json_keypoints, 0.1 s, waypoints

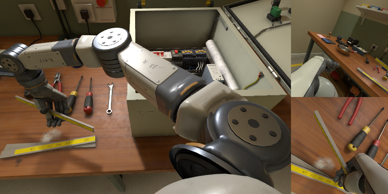R 490 -29 819, -55 47 -69, 44 -54 -72, 0, tips 14 63 115, 22 48 123, 4 46 123, -12 47 122, -27 55 109. L 275 336 845, 39 -82 -42, -92 -36 -14, 96, tips 15 12 123, 21 -106 124, 4 -106 125, -13 -107 122, -28 -104 102. Camera 91 -55 1280, 42 -45 -79, -74 -68 0
{"right": {"points": [555.2, -85.5, 902.5, 485.2, -23.4, 826.7, 494.0, -34.3, 812.3], "thumb": [13.7, 63.4, 115.4], "index": [21.5, 48.3, 122.6], "middle": [3.7, 46.3, 123.3], "ring": [-12.4, 47.2, 121.7], "little": [-27.0, 55.0, 108.6]}, "left": {"points": [228.4, 434.4, 895.8, 221.4, 314.9, 837.2, 328.2, 357.0, 853.3], "thumb": [15.1, 12.0, 123.1], "index": [21.1, -105.7, 124.2], "middle": [4.0, -106.2, 125.3], "ring": [-12.6, -106.9, 121.5], "little": [-28.1, -104.4, 102.2]}}

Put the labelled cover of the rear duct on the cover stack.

{"right": {"points": [556.2, -91.3, 896.2, 484.6, -24.1, 826.5, 493.0, -34.1, 811.2], "thumb": [17.3, 64.6, 115.0], "index": [20.1, 42.7, 120.1], "middle": [4.2, 43.4, 121.9], "ring": [-12.4, 47.1, 121.7], "little": [-26.8, 54.7, 108.5]}, "left": {"points": [228.4, 434.4, 895.9, 221.4, 314.9, 837.2, 328.3, 357.1, 853.4]}}
